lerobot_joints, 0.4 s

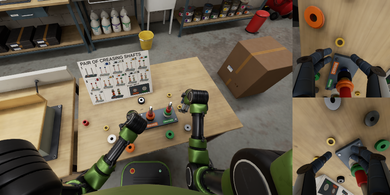R joints 5 -3 115 1 -72 -169, 500 -238 99, 1 14 -99, -97 23 2, 47, tips 0 -33 146, 12 32 147, -12 31 147. L joints -39 -14 122 -34 -86 -120, 372 62 84, 2 -5 -100, 90 43 0, 47, tips 0 33 145, 12 -31 147, -12 -31 146. Torso joints 706. Base. Head 0 58. Camera 100 -1 857, 52 0 -85, 0 -100 0
{"right_j1.pos": 5.2, "right_j2.pos": -3.1, "right_j3.pos": 114.6, "right_j4.pos": 1.0, "right_j5.pos": -72.1, "right_j6.pos": -168.8, "right_grip.pos": 37, "right_thumb_x.pos": 0.0, "right_thumb_y.pos": -32.6, "right_thumb_z.pos": 145.7, "right_index_x.pos": 11.5, "right_index_y.pos": 31.6, "right_index_z.pos": 146.8, "right_middle_x.pos": -11.5, "right_middle_y.pos": 31.2, "right_middle_z.pos": 146.5, "left_j1.pos": -38.6, "left_j2.pos": -13.7, "left_j3.pos": 122.1, "left_j4.pos": -34.1, "left_j5.pos": -86.3, "left_j6.pos": -119.6, "left_grip.pos": 37, "left_thumb_x.pos": 0.0, "left_thumb_y.pos": 32.5, "left_thumb_z.pos": 145.4, "left_index_x.pos": 11.5, "left_index_y.pos": -31.5, "left_index_z.pos": 146.7, "left_middle_x.pos": -11.5, "left_middle_y.pos": -31.2, "left_middle_z.pos": 146.3, "t1.pos": 706.3, "forward.pos": 0.0, "left.pos": 0.0, "turn_left.pos": 0.0, "pan.pos": 0.0, "tilt.pos": 58.4}

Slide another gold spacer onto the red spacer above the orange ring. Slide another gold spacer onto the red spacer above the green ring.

{"right_j1.pos": 1.0, "right_j2.pos": 1.8, "right_j3.pos": 104.5, "right_j4.pos": -9.4, "right_j5.pos": -67.1, "right_j6.pos": -165.5, "right_grip.pos": 38, "right_thumb_x.pos": 0.0, "right_thumb_y.pos": -32.8, "right_thumb_z.pos": 145.7, "right_index_x.pos": 11.5, "right_index_y.pos": 31.8, "right_index_z.pos": 146.9, "right_middle_x.pos": -11.5, "right_middle_y.pos": 31.8, "right_middle_z.pos": 147.2, "left_j1.pos": -39.6, "left_j2.pos": -14.9, "left_j3.pos": 120.9, "left_j4.pos": -36.0, "left_j5.pos": -86.8, "left_j6.pos": -119.5, "left_grip.pos": 37, "left_thumb_x.pos": 0.0, "left_thumb_y.pos": 32.8, "left_thumb_z.pos": 145.4, "left_index_x.pos": 11.5, "left_index_y.pos": -31.7, "left_index_z.pos": 146.8, "left_middle_x.pos": -11.5, "left_middle_y.pos": -31.5, "left_middle_z.pos": 146.3, "t1.pos": 706.4, "forward.pos": 0.1, "left.pos": 0.1, "turn_left.pos": 0.0, "pan.pos": 0.0, "tilt.pos": 58.4}
